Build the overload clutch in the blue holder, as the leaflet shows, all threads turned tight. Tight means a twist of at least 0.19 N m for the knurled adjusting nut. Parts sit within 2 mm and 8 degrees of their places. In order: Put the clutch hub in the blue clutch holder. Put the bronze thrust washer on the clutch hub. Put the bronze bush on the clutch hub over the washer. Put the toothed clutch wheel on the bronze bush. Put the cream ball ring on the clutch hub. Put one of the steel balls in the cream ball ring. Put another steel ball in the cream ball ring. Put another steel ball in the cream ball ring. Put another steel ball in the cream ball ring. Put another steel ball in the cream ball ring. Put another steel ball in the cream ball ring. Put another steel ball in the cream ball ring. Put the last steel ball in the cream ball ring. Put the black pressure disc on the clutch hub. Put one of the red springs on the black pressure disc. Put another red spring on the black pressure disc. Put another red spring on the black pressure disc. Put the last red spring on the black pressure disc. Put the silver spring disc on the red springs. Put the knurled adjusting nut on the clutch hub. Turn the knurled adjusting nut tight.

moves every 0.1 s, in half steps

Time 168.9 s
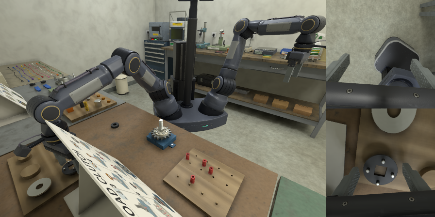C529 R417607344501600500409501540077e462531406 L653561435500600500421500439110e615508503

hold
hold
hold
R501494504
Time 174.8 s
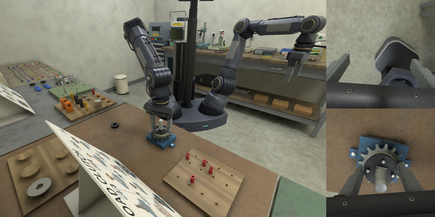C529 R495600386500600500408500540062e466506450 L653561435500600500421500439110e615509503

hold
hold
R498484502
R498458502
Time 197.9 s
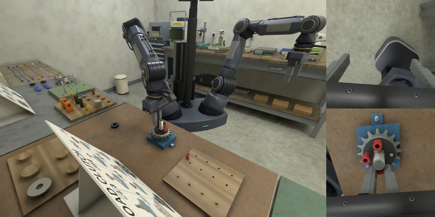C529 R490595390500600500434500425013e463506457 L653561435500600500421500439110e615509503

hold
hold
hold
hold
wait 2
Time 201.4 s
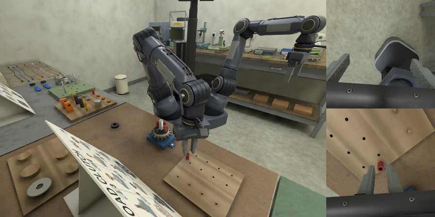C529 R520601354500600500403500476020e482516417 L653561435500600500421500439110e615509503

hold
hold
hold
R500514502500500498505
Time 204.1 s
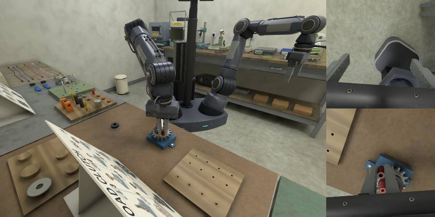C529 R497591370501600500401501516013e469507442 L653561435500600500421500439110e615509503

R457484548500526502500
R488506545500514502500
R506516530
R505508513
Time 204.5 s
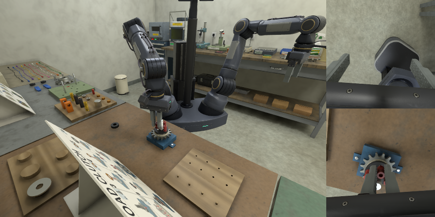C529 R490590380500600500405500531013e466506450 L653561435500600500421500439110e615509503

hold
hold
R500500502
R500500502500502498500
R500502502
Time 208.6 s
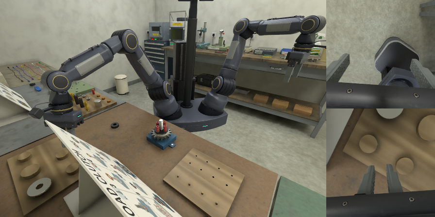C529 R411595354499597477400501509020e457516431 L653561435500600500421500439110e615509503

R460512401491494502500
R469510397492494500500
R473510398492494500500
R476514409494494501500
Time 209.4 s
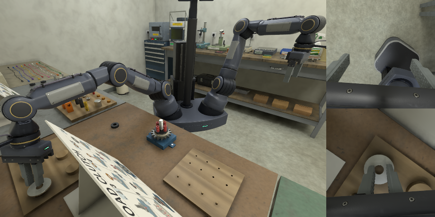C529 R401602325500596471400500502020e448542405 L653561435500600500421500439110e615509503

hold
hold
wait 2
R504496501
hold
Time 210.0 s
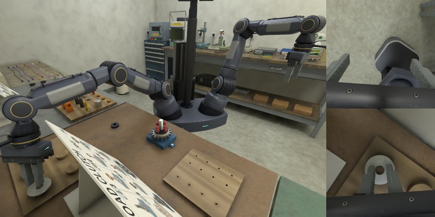C529 R401602325500595470400500502020e448542405 L653561435500600500421500439110e615509503

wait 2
R502498502500500500540
R502498502500500500540
R502498502500500500540
R500498502500500500540
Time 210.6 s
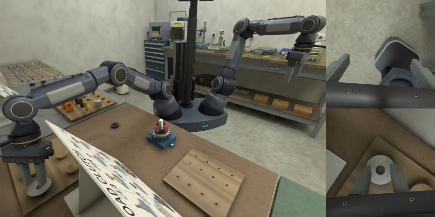C529 R402602325500596470400500502041e448542405 L653561435500600500421500439110e615509503

R500498502500500500535
hold
hold
hold
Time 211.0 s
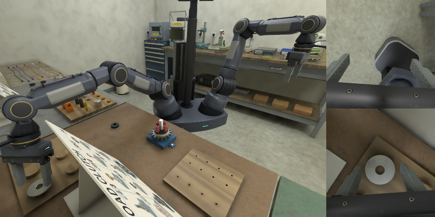C529 R402602325500596470400500502068e448542405 L653561435500600500421500439110e615509503

R502502502
R504514501498500500500
R504522499
R502522500
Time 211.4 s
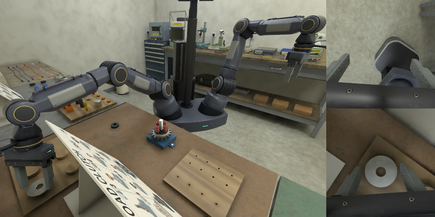C529 R402606324500595470400501502068e448542405 L653561435500600500421500439110e615509503

R502516502
hold
hold
R500498502500500502485
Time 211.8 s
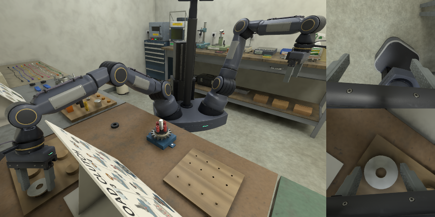C529 R402608324500595470400500502068e448542405 L653561435500600500421500439110e615509503

R500498502
hold
hold
hold
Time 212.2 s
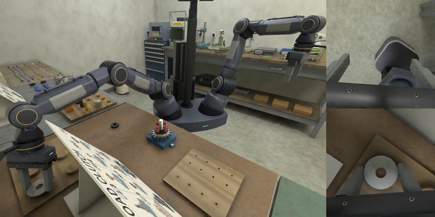C529 R402608324499595470400500502059e448542405 L653561435500600500421500439110e615509503

hold
R502496502
R501474504
R502446509
R505436534
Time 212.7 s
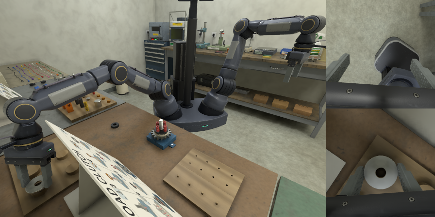C529 R402602325499595470400500502059e449540406 L653561435500600500421500439110e615509503

R509440565
R511458592
R514476605
R518488610
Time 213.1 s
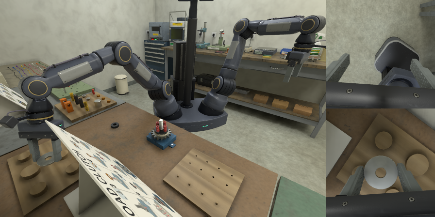C529 R404593343499595469400500502059e452523422 L653561435500600500421500439110e615509503

R519490612
R526490610
R538488602
R554486593
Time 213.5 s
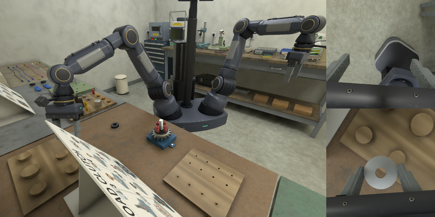C529 R410592366499595469400500502059e458511442 L653561435500600500421500439110e615509503

R570486584
R582486566
R594486549
R603486534
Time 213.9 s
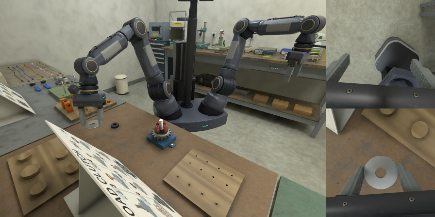C529 R428589381499595469400499502059e464506463 L653561435500600500421500439110e615509503

R608486523
R610486511
R609488505
R608488502
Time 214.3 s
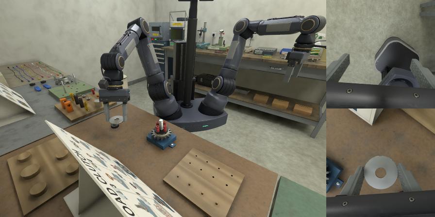C529 R452586384499595470400499502059e467506475 L653561435500600500421500439110e615509503

R608488502
R608488502
R606488502
R610486503
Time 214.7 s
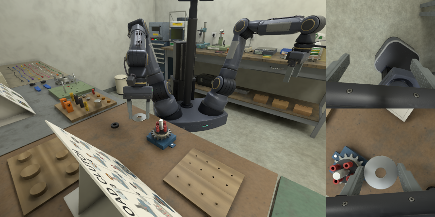C529 R476584385499595470400499502059e465507477 L653561435500600500421500439110e615509503

R607488504
R583502503
R553520501
R524518501
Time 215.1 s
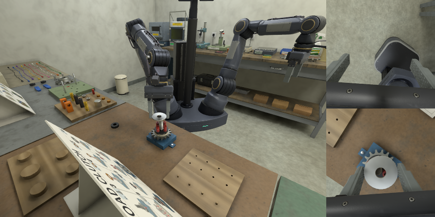C529 R494585385499595470400499502059e464507471 L653561435500600500421500439110e615509503

hold
R500500502500498500500
hold
hold
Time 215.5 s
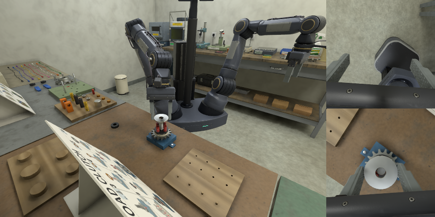C529 R495586385499595470400500501059e464507471 L653561435500600500421500439110e615509503

R498500500
R498500498
R498504498500500498500
R498506500
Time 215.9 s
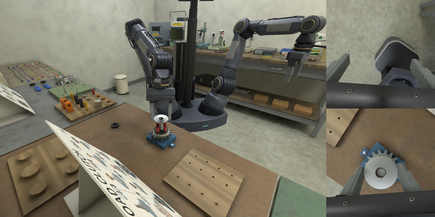C529 R495586385500595470400500501059e464506470 L653561435500600500421500439110e615509503

R498508502
R500510502
R500514502
R500518502
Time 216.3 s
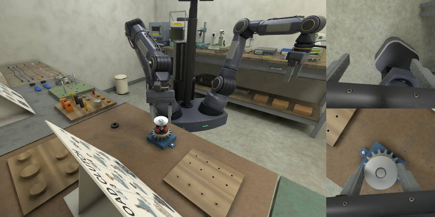C529 R495589385500595470400500501059e464506469 L653561435500600500421500439110e615509503

R500518502
R500514500
R498508500
hold
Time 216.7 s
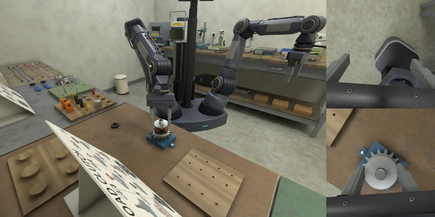C529 R495592385500595470400500501056e464506468 L653561435500600500421500439110e615509503

R500500502
hold
R500500502500500500519
hold
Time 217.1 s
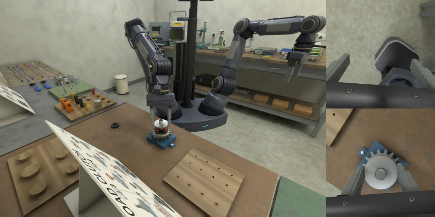C529 R495592385500595470400500501056e464506468 L653561435500600500421500439110e615509503

hold
hold
hold
hold
R500498500
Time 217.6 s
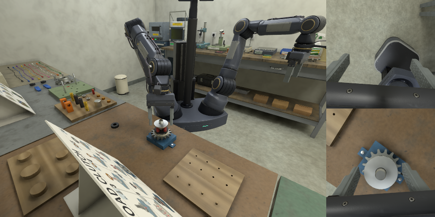C529 R495592385500595470400500501075e464506468 L653561435500600500421500439110e615509503

R498478502
R493454503500498500500
R475452513503490503500
R449464526507478504500
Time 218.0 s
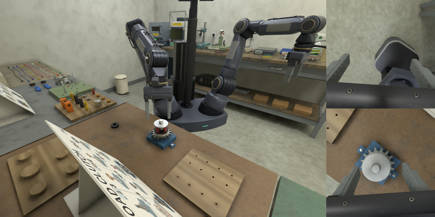C529 R491584387500596472400499496075e464507473 L653561435500600500421500439110e615509503

R432488533509472504500
R423510537511468504500
R420522538511468504500
R421524536511468506500
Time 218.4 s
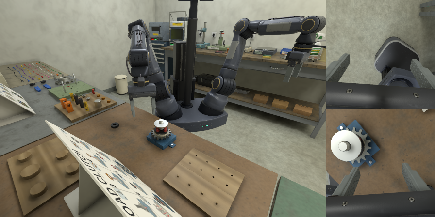C529 R474586395503598480404498472075e465508481 L653561435500600500421500439110e615509503

R420526538511466506500
R423524537511466506500
R420524538511466506500
R420524538511468506500
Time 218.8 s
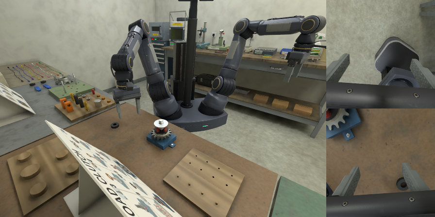C529 R459591402504599488413497451075e466508483 L653561435500600500421500439110e615509503

R420524538511468506500
R419524536511468506500
R424532533511468506500
R432544533509470504500
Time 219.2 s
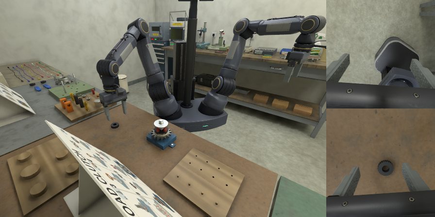C529 R440599411501600498430499429075e466507479 L653561435500600500421500439110e615509503

R452548523507480504500
R478548510
R493534503502498502500
R500512502
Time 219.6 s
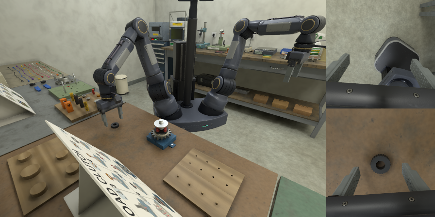C529 R435607413500600500434500425075e465506471 L653561435500600500421500439110e615509503

hold
hold
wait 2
R500500500
R498502500
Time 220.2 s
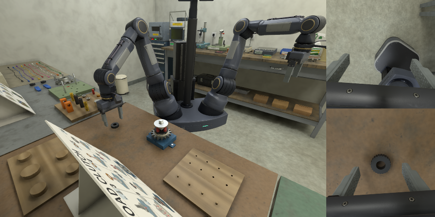C529 R435607413500600500434500425075e465506471 L653561435500600500421500439110e615509503

hold
R500500500
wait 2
R502512498498500500481
R504524499
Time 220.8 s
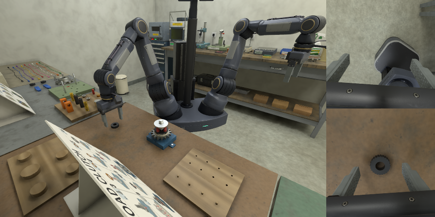C529 R435609413500600500434500425075e465506470 L653561435500600500421500439110e615509503

R502526500
R500520500
R500510500
hold
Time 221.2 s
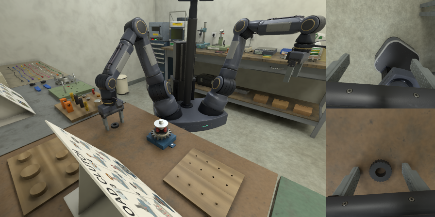C529 R435613412500600500434500425075e464506467 L653561435500600500421500439110e615509503

hold
hold
hold
hold
R500500502500500500472
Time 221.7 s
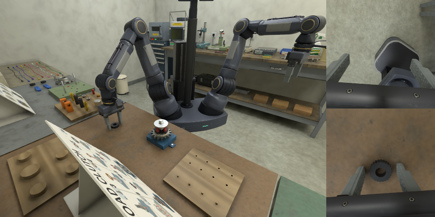C529 R435613413500600500434500425056e464506467 L653561435500600500421500439110e615509503

hold
hold
hold
R500484500
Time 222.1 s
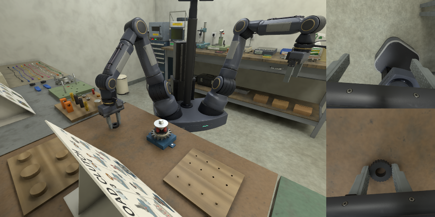C529 R435613413500600500434500425039e464506467 L653561435500600500421500439110e615509503

R500456500
R509432496500496500500
R525422489500490500500
R547426479500480500500
